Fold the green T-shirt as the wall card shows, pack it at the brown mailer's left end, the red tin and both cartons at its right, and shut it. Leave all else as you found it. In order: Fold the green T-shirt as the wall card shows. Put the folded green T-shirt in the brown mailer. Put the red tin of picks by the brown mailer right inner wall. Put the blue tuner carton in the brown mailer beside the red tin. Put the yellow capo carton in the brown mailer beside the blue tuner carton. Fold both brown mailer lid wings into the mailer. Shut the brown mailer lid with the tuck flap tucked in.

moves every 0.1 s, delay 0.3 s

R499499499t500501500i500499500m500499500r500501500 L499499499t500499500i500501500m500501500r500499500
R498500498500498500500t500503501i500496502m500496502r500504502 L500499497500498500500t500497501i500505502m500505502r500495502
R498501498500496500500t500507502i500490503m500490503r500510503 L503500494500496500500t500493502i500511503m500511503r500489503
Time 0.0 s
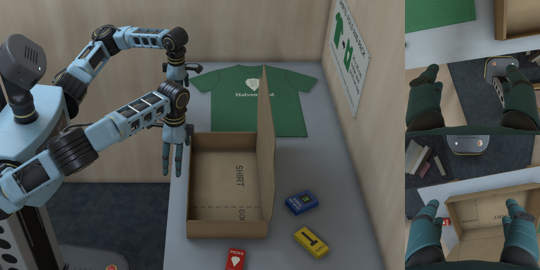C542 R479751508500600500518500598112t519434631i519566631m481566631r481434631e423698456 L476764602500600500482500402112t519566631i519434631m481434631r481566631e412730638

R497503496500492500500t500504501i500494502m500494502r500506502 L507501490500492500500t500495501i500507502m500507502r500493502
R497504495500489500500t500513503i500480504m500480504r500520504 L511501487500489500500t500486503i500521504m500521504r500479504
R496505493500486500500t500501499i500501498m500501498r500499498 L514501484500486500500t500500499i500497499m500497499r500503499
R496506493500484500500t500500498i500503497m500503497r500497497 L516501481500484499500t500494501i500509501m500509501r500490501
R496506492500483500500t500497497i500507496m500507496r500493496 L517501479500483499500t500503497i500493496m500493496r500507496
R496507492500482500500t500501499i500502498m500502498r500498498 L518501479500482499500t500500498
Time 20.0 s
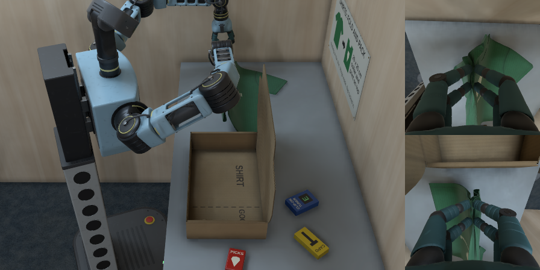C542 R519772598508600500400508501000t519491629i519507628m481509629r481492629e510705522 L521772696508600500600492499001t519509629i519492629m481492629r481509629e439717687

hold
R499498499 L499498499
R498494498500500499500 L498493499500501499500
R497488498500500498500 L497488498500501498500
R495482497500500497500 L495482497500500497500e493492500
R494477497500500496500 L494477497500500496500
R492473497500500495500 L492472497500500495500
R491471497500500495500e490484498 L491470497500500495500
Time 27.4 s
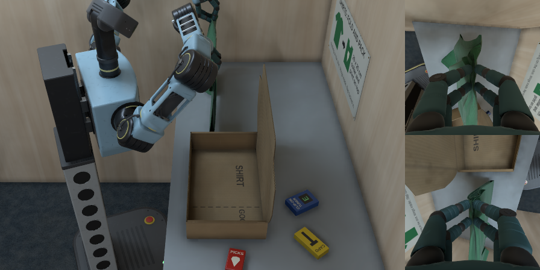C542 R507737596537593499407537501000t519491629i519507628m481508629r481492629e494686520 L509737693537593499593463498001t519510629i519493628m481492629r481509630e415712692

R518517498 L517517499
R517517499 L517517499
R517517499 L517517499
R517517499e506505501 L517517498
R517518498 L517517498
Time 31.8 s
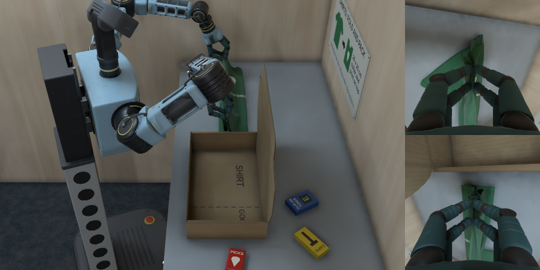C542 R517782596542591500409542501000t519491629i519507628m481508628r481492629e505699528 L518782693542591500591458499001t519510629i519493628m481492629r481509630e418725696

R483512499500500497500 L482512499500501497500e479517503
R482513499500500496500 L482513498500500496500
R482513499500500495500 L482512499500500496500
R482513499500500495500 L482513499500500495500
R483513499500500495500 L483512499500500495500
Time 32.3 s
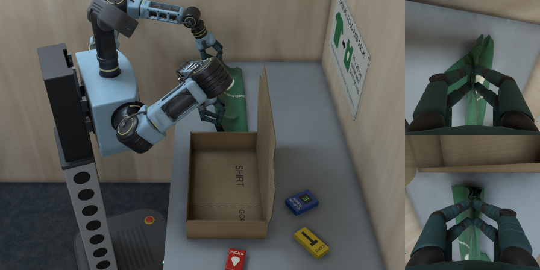C542 R511787596544590499410544501000t519491629i519507628m481508628r481492629e505699532 L512787693545590500590455499001t519510629i519493628m481492629r481509630e411729697

R483513499501500495500 L483513498500500495500
R483513499501500495500 L482512498500500495500
R482512498500500495500 L482512499500500495500
R482512498500500495500 L482512499500500495500
R482512498500500495500 L482512499500500495500
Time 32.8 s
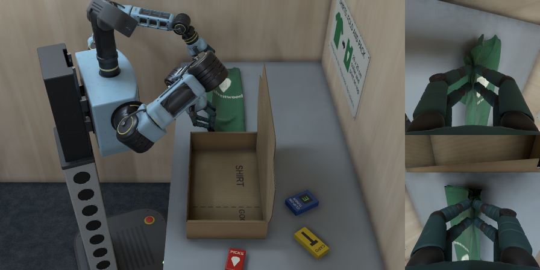C542 R504793596551586499414551501000t519491629i519507628m481508628r481492629e502700541 L505793693551586500586449499001t519510629i519493628m481492629r481509630e401735697

R481512499 L482511499500500496500
R482511499 L482510499
R482510499500500499500 L482509499
R484508499 L484508498
R486507499 L486507499
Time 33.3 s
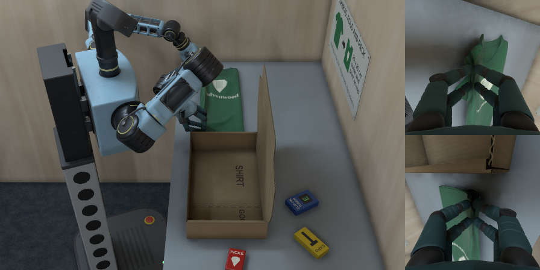C542 R495799596557582499418557501000t519491629i519507628m481508628r481492629e498703551 L497799693557582500582443499001t519510629i519493628m481493629r481509630e389741694

R489505499 L489505499
hold
R497501498
hold
hold
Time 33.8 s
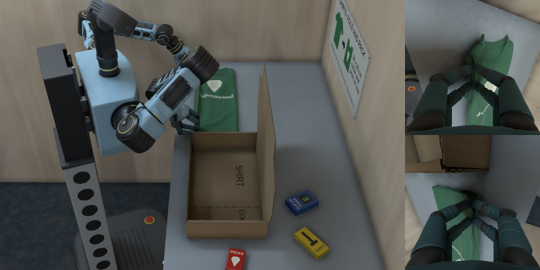C542 R490802596558582499418558501000t519491629i519507628m481508628r481492629e496705556 L491802693557582500582443500001t519510629i519493628m481493629r481509630e384743692

hold
L499499499
R499500499t500518491i500476486m500474484r500527483 L498499499t500480489m500529481
R498500499t500515493i500480489m500478488r500523487 Lt500485493i500522488m500522488r500475486
R497500500t500513494i500482491m500480490r500521489 L497499499t500497498i500505498m500505497r500493496
R496499500t500509496i500488494m500486493r500515492 L497499500500501499500t500505501i500492502m500493502r500505501
R495499499t500498500i500502501m500500499r500500499 L496499500t500509501i500488502m500488502r500510501
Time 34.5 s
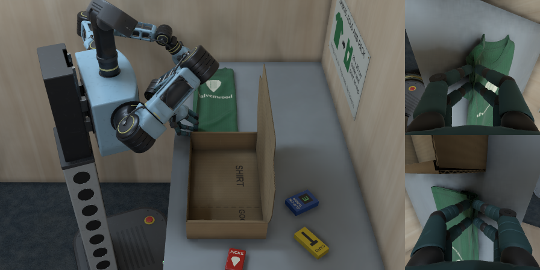C542 R489802596557582499418557501000t519491629i519507628m481508628r481491629e496705556 L490802694557582500582443500001t519510629i519493628m481493629r481509630e384743692

R495499499t500490502i500512503m500511502r500489502 L495499499t500512502i500484503m500485503r500513502
R494499499t500490502i500513503m500512502r500489502 L494499499t500508501i500489502m500489501r500510501
R494498499t500485502i500518503m500517503r500484502 L493498499t500508501i500491501m500491501r500509501
R494498499t500494500i500509501m500508501r500492500 L494498499m500495500r500505500
Rt500495500i500507500m500506500r500493500 Lt500503500
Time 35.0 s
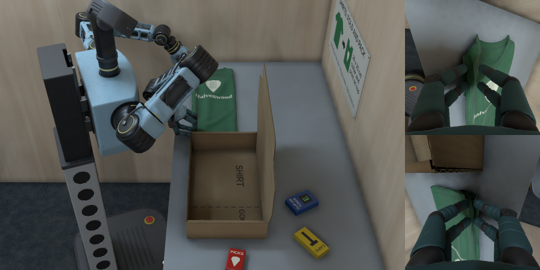C542 R487802596558582499418558501015t519483631i519514630m481515630r481485630e496705557 L489802694558582499582442499025t519521631i519480631m481480631r481520631e382744691

R497499499r500497500 L497499498
Rm500502500
L499499499
L499499499
hold
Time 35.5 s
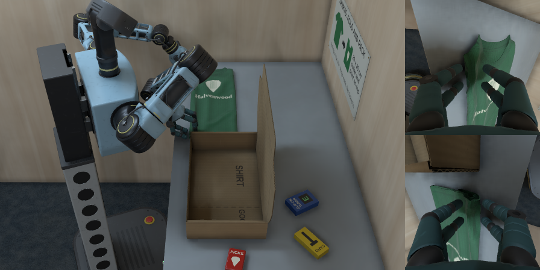C542 R486802596557582499418557501033t519476631i519525631m481524631r481476631e495705558 L487802694558582499582442499034t519525631i519475631m481475631r481525631e380744691

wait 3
R500490499500500502500t500499500m500501500r500499500 L500491499501500502500t500501500r500501500
R501480500500500504500t500498500i500501500m500502500r500498500e504489483 L501483498501500504500t500502500i500499500m500498500r500502500
R502469501500500507500e509484472 L503474497501500507500
R504463502500499509500t500497500i500503500m500503500r500497500 L505469496500499510500t500503500i500497500m500497500r500503500
R506463503499497511500 L507468494499497512500t500502500
R509467504498495513500t500497500i500503500m500503500r500497500 L509470492498495513500t500503500i500496500m500497500r500503500
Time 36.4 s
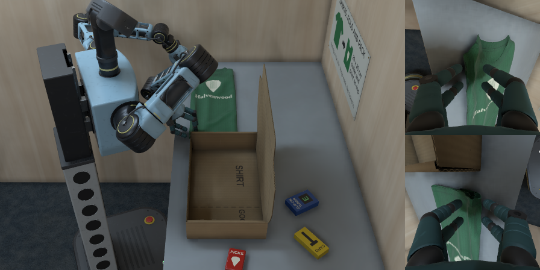C542 R486798596555583499417555501035t519474631i519526631m481526631r481474631e496702553 L487799694556583500583444499035t519526631i519474631m481474631r481526631e381744691

R513472505497492514500 L511473488497492514500
R516476506497491514500t500497500i500503500m500503500r500497500 L512476484497490514500t500503500i500497500m500497500r500503500
R518480506497489514500 L513479480497489514500
R519483506497489513500t500497500i500504500m500504500r500496500 L513482477497489514500t500503500i500497500m500496500r500504500
R519487505496489513500m500503500r500497500 L512486476496489514500m500497500r500503500
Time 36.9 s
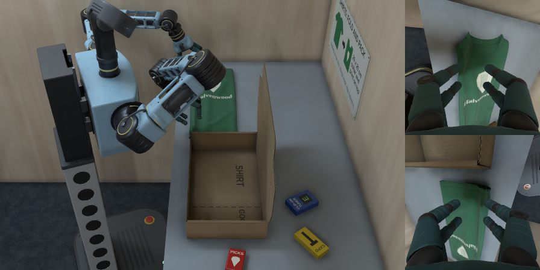C542 R489784598540592500408540494042t519471631i519529631m481529631r481471631e503700538 L490787691540592501591460505043t519529631i519471631m481471631r481529631e394738696

R519491505496489513500t500497500m500503500r500497500 L510489475496489513500t500502500i500497500m500497500r500503500
R517495504496487511500t500498500 L508494476496487510500
R515497504498486507500i500502500 L506497475497485507500t500502500e526486498
R513499503499485504500t500499500m500501500r500499500 L503499475498484505500m500499500
R512499503499484503500t500499500m500502500r500499500 L502499475499483504500i500498500m500499500r500501500
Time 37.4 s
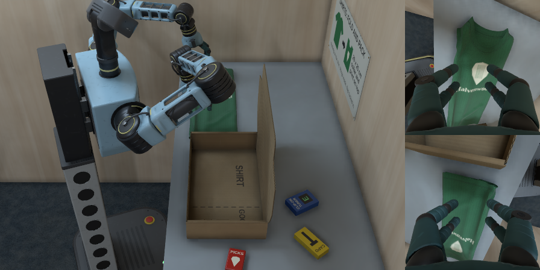C542 R497778601521598500405520478049t519467631i519533631m481533631r481467631e509706530 L495781682521598501595479522049t519533631i519468631m481467631r481533631e410730697

R512500502499484503500 L501499474498483503500
R512500503499484503500t500499500i500501500r500498500 L502499473498482503500t500501500m500498500r500502500
R512500502499484503500t500499500 L502499472498482503500
R512500502499484503500t500499500i500502500m500501500r500498500 L502499472498482503500t500501500i500499500
R511500502499484502500t500499500 L502500471498482503500t500501500
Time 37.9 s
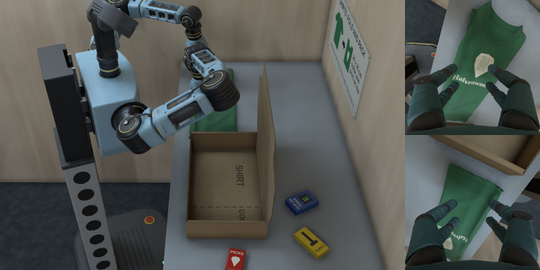C542 R502778603514599501410513458052t519466631i519534631m481534631r481466631e511709529 L496780673514599502589487543052t519534631i519466631m481466631r481534631e416727696

R511501502499484502500t500499500m500502500 L502500470498482503500t500501500i500498500m500499500r500501500
R510501502499483502500t500499500r500499500 L502500470499482503500t500501500
R510501502499483503500t500498500i500501500r500499500 L501499469499482503500t500502500m500498500r500502500
R509501502498484503500 L501499468498483503500t500501500
R509501501498484503500i500502500m500501500r500498500 L500499467498483503500t500501500i500499500e521490491
